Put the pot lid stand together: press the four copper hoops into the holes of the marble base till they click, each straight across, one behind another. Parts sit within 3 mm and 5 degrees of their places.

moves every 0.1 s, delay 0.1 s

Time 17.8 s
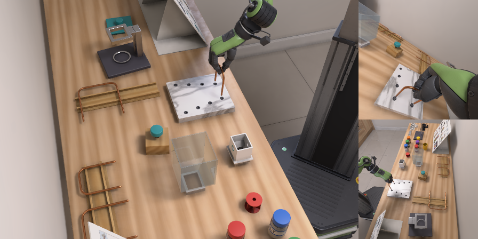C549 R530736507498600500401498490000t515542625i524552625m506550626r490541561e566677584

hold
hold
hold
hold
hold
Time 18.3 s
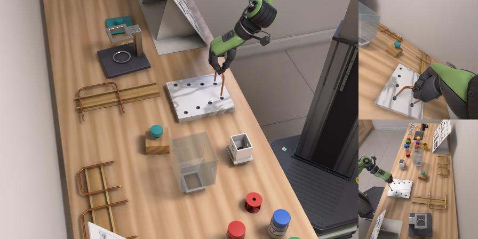C549 R530736507498600500401498490000t515542625i524552625m506550626r490541561e566677584

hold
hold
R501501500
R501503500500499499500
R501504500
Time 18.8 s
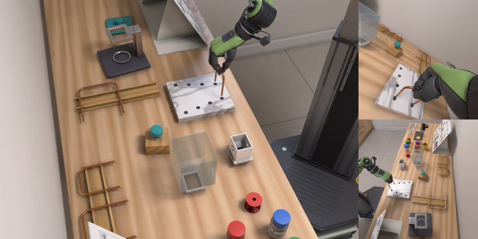C549 R530737507498600500401498490000t515542625i524552625m506550626r490541561e566677584

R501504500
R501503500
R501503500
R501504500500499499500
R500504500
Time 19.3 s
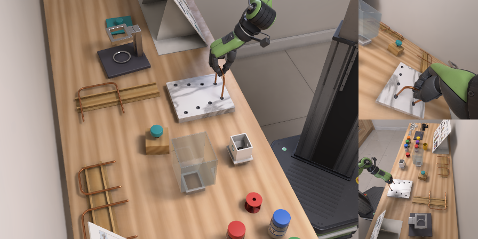C549 R530739508499600500401499489000t515542625i524552625m506550626r490541561e567678584

R500504500
R500504500
R500504500
R500505499501500499500
R500506499
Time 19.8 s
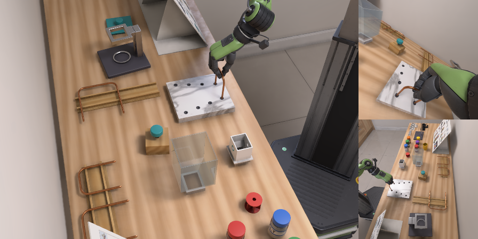C549 R530741508500600500401500488000t515542625i524552625m506550626r490541561e568679584

R500505499
R500503500
hold
R500500500
hold
hold
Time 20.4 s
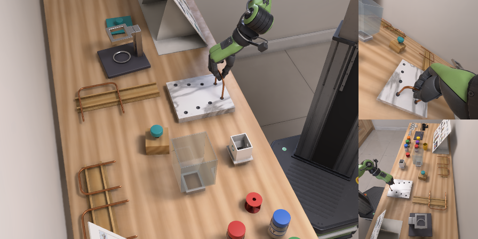C549 R530743507501600500401501488000t515542625i524552625m506550626r490541561e570681583

R500504496500501499500
R500509493500501498500
R500511492500500498500m500498499
R501512493501499498500
R501511495501500498500
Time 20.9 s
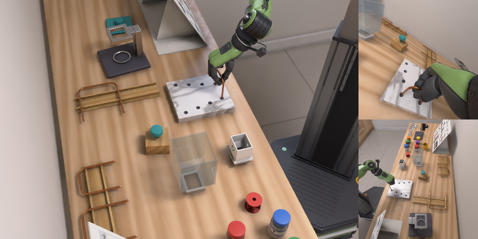C549 R530747505504600501401504488000t515542625i524552625m506550626r490541561e572685579

R501510498501500498500
R501511500500500498500
R502514501500500498500
R501514501
hold
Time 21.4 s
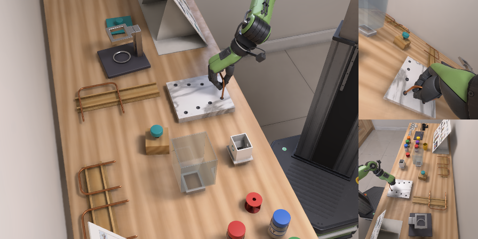C549 R531750504506600502401506487000t515542625i524552625m506550626r490543556e575689576

R499501498500500500500
hold
hold
hold
hold
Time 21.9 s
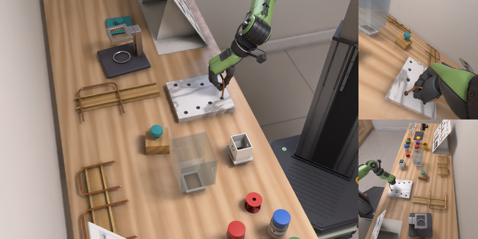C549 R531750503506600504401506486000t515542625i524552625m506550626r490542558e575689575

R497496506498502501500
R496490509497503502500
R497486510497502503500
R498486509498501503500
R498489506
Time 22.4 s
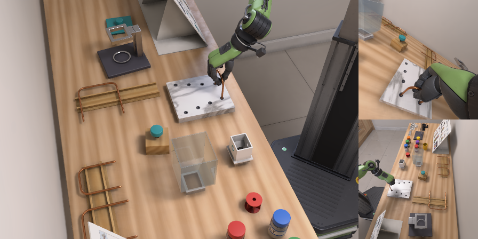C549 R530746506503600500401503489000t515542625i524552625m506550626r490541561e572684580

R499491503500500501500
R499493501500500501500t500505498
R500494500
hold
Rm500497498
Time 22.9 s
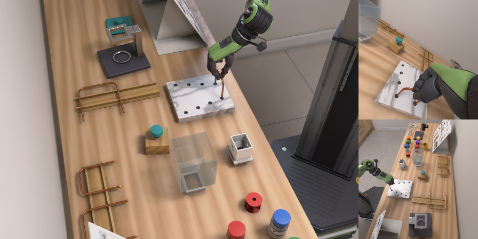C549 R529742508501600499401501489000t515539625i524552625m506551626r490541561e569680583

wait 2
Rt500503499m499498499
Rt500499500i500499500m499500500
R500499499t500499500i500502500m500502500
Rt500498500i500503500m500503500
R501501500t500497500i500505500m500504500
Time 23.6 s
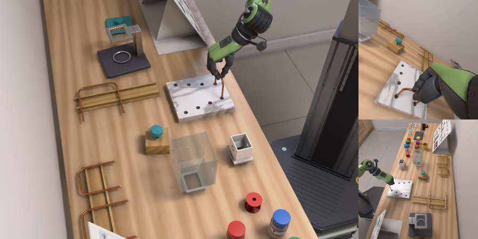C549 R529742508500600499401500489000t515537625i524552625m506552627r490541561e569680583

R501502500t500493499i500508500m500510499r500500501
R500503500t500495499m500508499r500499503
Rr500499504
R500498500r500499504
R501493500
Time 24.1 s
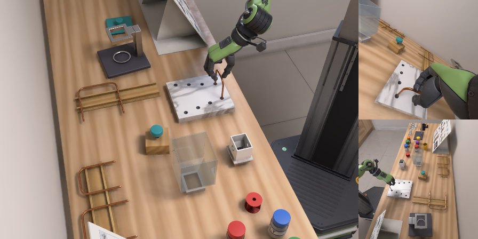C549 R529743507501600499401501489015t515531624i524561625m506562626r490540563e569680583

R501487500499500502500t500501500
R500481500499500503500i500501500
R501479501500500503500
R502479500500500503500
R502483500499500502500
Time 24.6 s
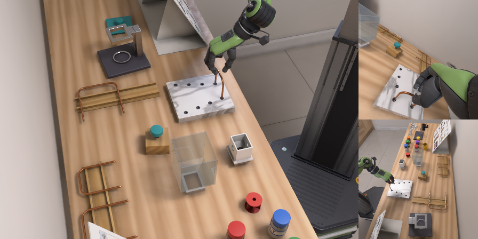C549 R529736508497600498401497489015t515532624i524562625m506562626r490540566e564675584

R501488500499500502500
R501494500
hold
hold
hold
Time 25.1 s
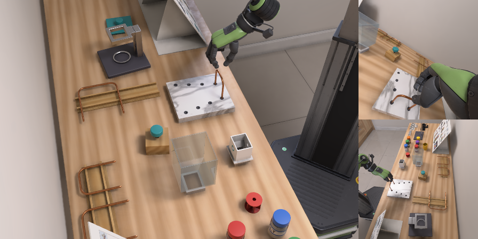C549 R530730508494600497401494489015t515532624i524562625m506562626r490540566e561670585

B502500499
B509500497
B520500497
R499501498 B530500500
B539501504
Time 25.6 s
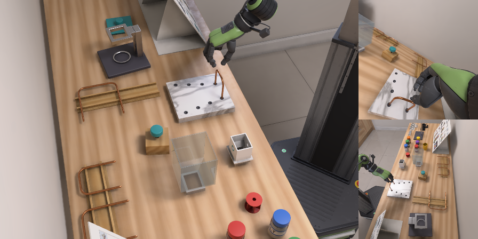C549 R527730508494600497400494492015t515532624i524562625m506562626r490540566e561671585

B548501503
B556501499
B561502496
B565502494
B568502490
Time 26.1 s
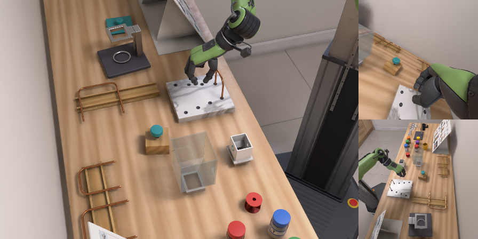C549 R511730486494600498400494495015t515532624i524562625m506562626r490540566e548671565

B569501488
B568501487
B566501486
B562501486
B556501486
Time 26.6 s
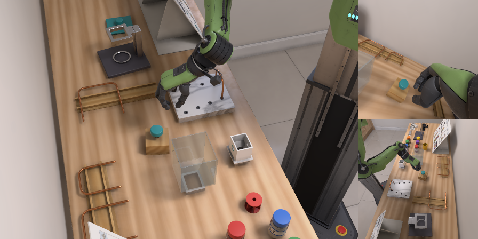C549 R490730461494600498400494499015t515532624i524562625m506562626r490540566e531671538

R501499501500500500500 B549501487
R501499501 B542501488
B533501490
B522501492
B511501495
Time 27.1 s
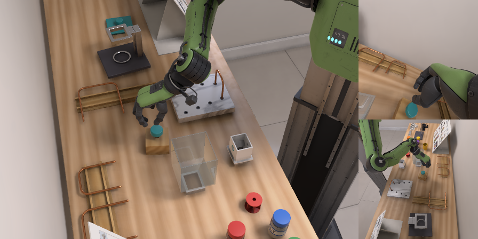C549 R476730447494600499400494503015t515532624i524562625m506562626r490540566e519671521

hold
hold
hold
hold
hold
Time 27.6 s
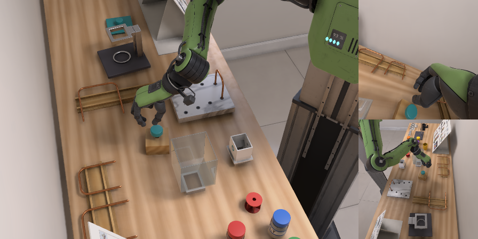C549 R476730447494600498400494504015t515532624i524562625m506562626r490540566e518671519

R495502497 B500500500
R489505496500499501500
R480508493500498502500
R471511489500497503500
R462513485500496503500
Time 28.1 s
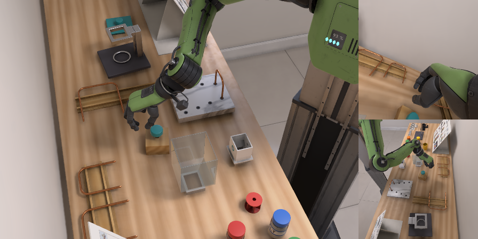C549 R469733445492600498400492502015t515532624i524562625m506562626r490540566e518674517

R457514483500495504500
R455514483500494504500
R456514482500494504500
R457513480499494504500
R457512478499493504500
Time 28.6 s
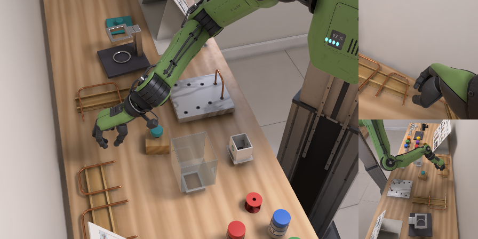C549 R447741435487599498401487492015t515532624i524562625m506562626r490540566e517685503

R459511476500493504500
R462511474500493504500
R468509475499493504500
R474506478500493504500
R482503484500495503500
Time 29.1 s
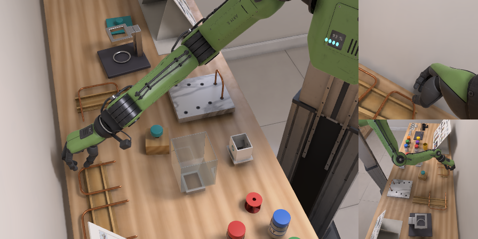C549 R428748422481598495404481479015t515532624i524562625m506562626r490540566e512693483

R489502489500497502500
R494501495
hold
R500499500
hold
hold
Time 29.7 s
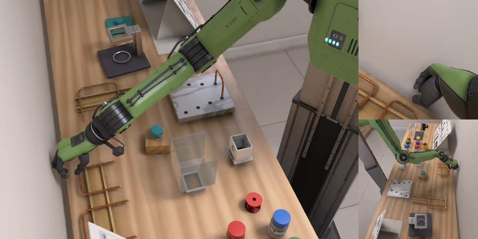C549 R423749417479598495405479475015t515532624i524562625m506562626r490540566e510693476

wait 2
R503504500500499500500
R506510501499499499500
R507516501
R507518501500499498500
R505515500
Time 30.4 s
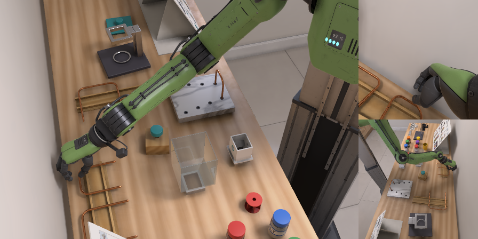C549 R425753418481598493405480474015t515532624i524562625m506562626r490540566e511694476

R501510500
R499507500500500499500
R499506499
R498504499
R497502499
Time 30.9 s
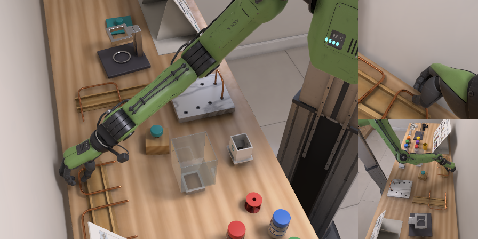C549 R426758418482598494405481474015t515532624i524562625m506562626r490540566e512695473

R496502499
R496502499
R496502499
R496503499
R497504499
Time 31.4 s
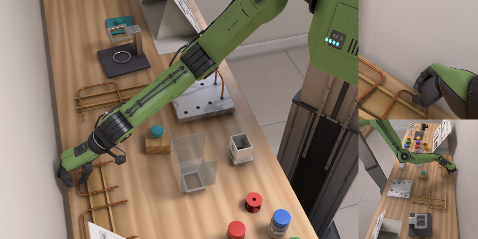C549 R424760417482598494405481474015t515532624i524562625m506562626r490540566e511695471

R499505500
R500504500
R500503500
hold
hold
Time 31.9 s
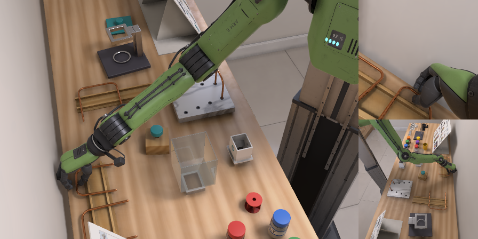C549 R423762417483598494405482474015t515532624i524562625m506562626r490540566e511695469

R501500500
hold
Rt500503500i500497500m500495499
Rt500504500i500496500m500494499
Rt500504500m500495500
Rt500504500i500496500m500496500
Rt500504500i500496500m500496500
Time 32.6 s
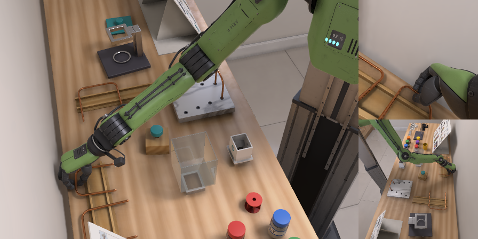C549 R424762417483598494405482474007t515536624i524558625m506557625r490540566e511695469

Rt500504500i500496500m500495500
Rt500501500i500499500m500498500
Rt500504498i499499499m500499499r500500499
Rr500500497
Rt501506499i499497500m500497499
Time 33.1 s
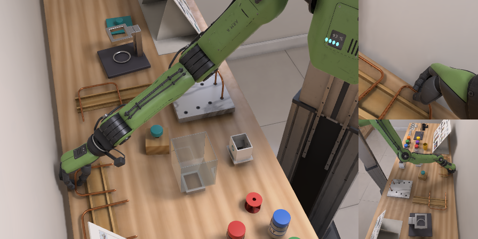C549 R424762417483598494405482474003t515538624i524556625m506554625r490540565e511695469

Ri500497500r500500497
Rr500501498
hold
R500499500
R500498500
R500495500499501500500
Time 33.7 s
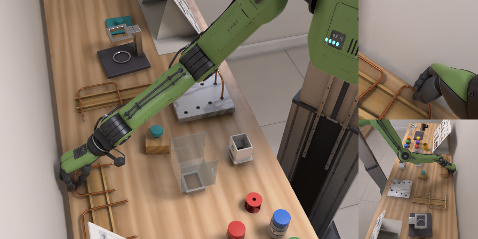C549 R423762417483598494405482474002t515538625i524555626m507554626r490541561e511695469

R501491501498501501500
R501486502498501502500
R503479502497500502500
R506474502497500503500
R510470503498500503500
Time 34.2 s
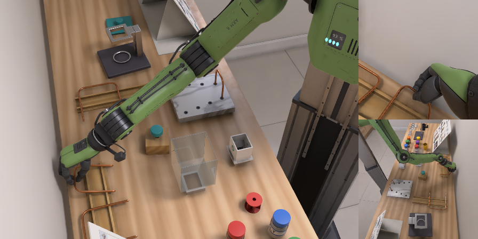C549 R424756417480598491405479476002t515538625i524555626m507553626r490541561e511694474

R513467504498500502500
R517466505498500502500
R522466506499500502500
R525465505
R528465504499500501500
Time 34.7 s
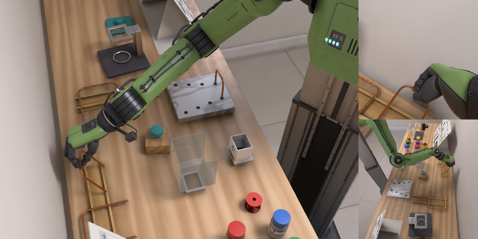C549 R431738420476596487407473477000t516539625i524554625m507552625r490541561e512690490

R530466503t499504498i500498499m499498499r500500499
R532467503500499501500t499503499
R534468502m500498499
R535470501500499500500
R534475501500499500500t501503499
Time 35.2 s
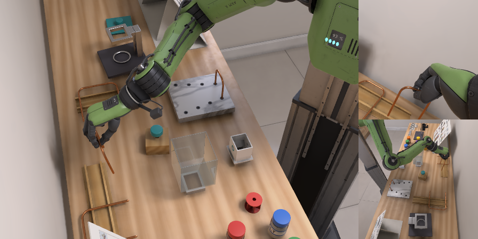C549 R447719422474596486407471476000t515542624i524553625m506551625r490541560e510680504

R531481502500498499500
R523487502
R516492501
R508497500
R503500500
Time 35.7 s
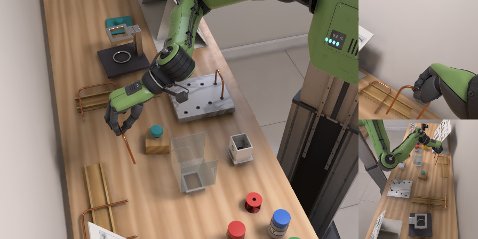C549 R461709423475596485408471474000t516542624i524553625m506551625r490541560e508673511

hold
hold
B499500499
B493500494
B481500485
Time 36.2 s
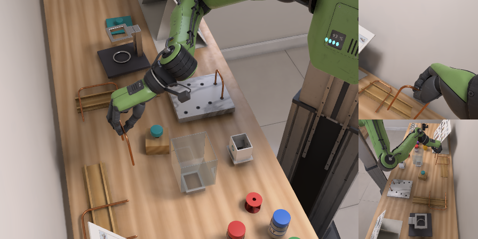C549 R462709423475596485408472474000t516542624i524553625m506551625r490541560e509673511

B467501474
B455501465
R504497506 B446502458
B439502453
B437503452
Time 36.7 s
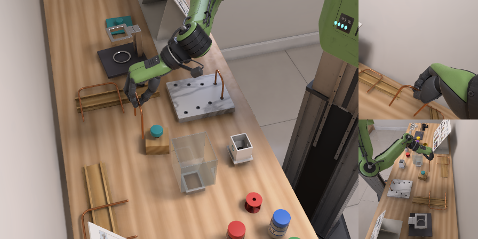C549 R472709452474596488405472484000t516542624i524553625m506551625r490541560e528673534

B439503453
B444502456
B451502464
B462501471
B475501481
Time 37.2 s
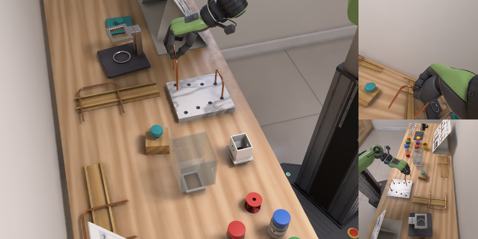C549 R496709497472596492404472500000t516542624i524553625m506551625r490541560e564672568

R497501496 B489500492
hold
hold
hold
hold
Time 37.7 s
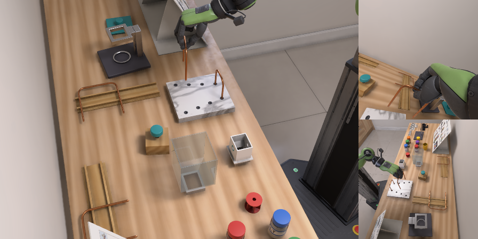C549 R501709504472596494404472503000t516542624i524553625m506551625r490541560e572673574

hold
hold
hold
hold
hold
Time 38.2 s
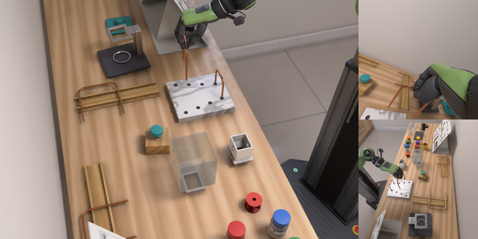C549 R501709505472596494404472503000t516542624i524553625m506551625r490541560e572673574

R505503500500499499500
R509509500501498498500
R515516499501497496500
R521522498502496494500
R525526498502495493500
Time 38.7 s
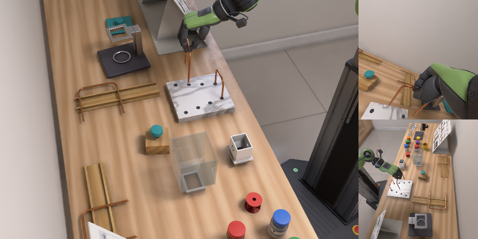C549 R505713505475597494403475500000t516542624i524553625m506551625r490541560e575674574

R527527499502495493500
R524526500501496494500
R519523500501496495500
R513519500501497496500
R507515499501499497500
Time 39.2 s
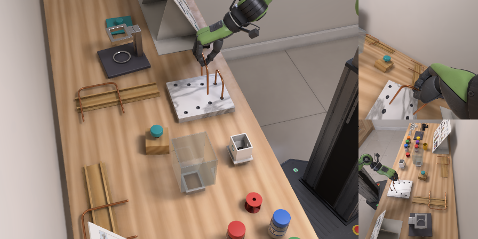C549 R517726504486599495401486492000t516542624i524553625m506551625r490541560e586680573

R504510499
R502506499500500499500
hold
R500501500
hold
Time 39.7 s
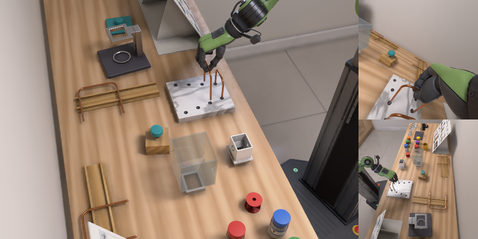C549 R519731504490599496401489490000t516542624i524553625m506551625r490541560e590683571

hold
hold
R500500500500499500500
R499501500500498501500
R499503499500496501500
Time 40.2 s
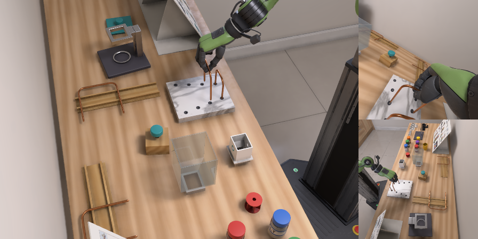C549 R519731504490599496401489490000t516542624i524553625m506551625r490541560e590683571

R499503499500496501500
R499503499499496501500
R498502500499497501500
R499501500
hold
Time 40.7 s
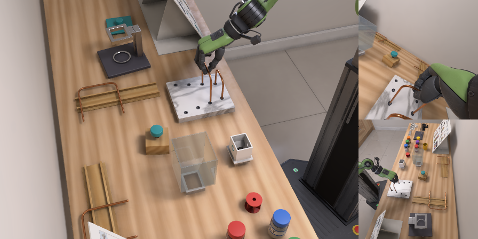C549 R518733504488599494402487484000t516542624i524553625m506551625r490541560e590682572

hold
hold
hold
hold
hold
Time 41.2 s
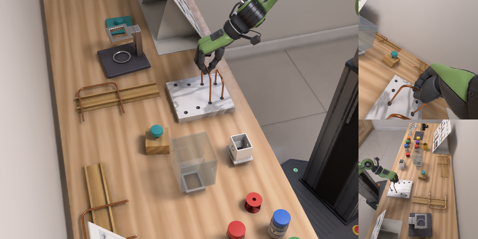C549 R518733504488599494402487484000t516542624i524553625m506551625r490541560e590682572

hold
R500500500
R500500500500499500500
R500501500
R501501500
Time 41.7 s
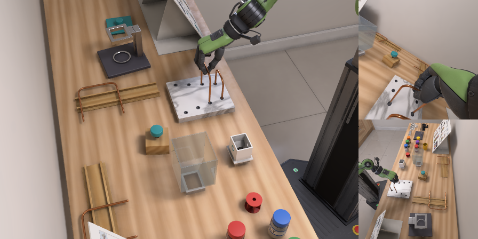C549 R518733504487599494402487483000t516542624i524553625m506551625r490541560e590681573

hold
R501501499
R500502500
R500503500
R500504500
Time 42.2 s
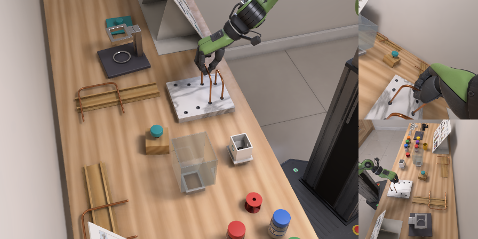C549 R518734504488599494402487483000t516542624i524553625m506551625r490541560e591682572

R500504500
R500504500501500500500
R500505499
R500506499500500499500
R501505500
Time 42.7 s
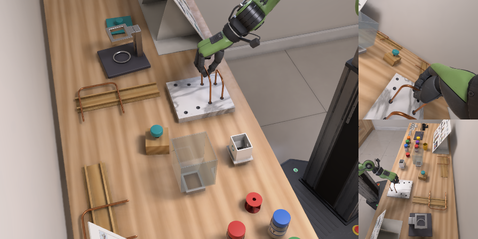C549 R518736504488599495402488482000t516542624i524553625m506551625r490541560e592684571

R501503500
hold
R500500500
hold
hold
R501505497
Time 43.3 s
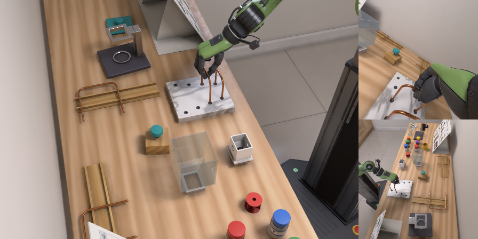C549 R518738504489599495402488483000t516542624i524553625m506551625r490541560e593684570

R503509494501500499500
R503511492501500498500
R502511491501500498500
R501511494
R500511498500500499500
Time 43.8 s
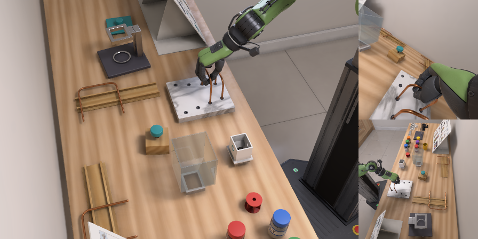C549 R520743500492600496402491482000t516542624i524553625m506551625r490541560e596690564

R500512500500500499500i499499500
R500515500
R500515501500501498500r500500503
hold
R501507501
